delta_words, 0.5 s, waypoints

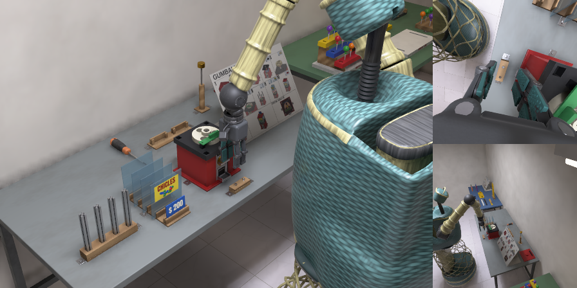R 52 1048 1499, 1 100 0, -72 0 69, 44. Base. Camera 1191, 0 55 83, 100 0 0

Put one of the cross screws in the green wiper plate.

R down 86 tipaway 0 B500500500
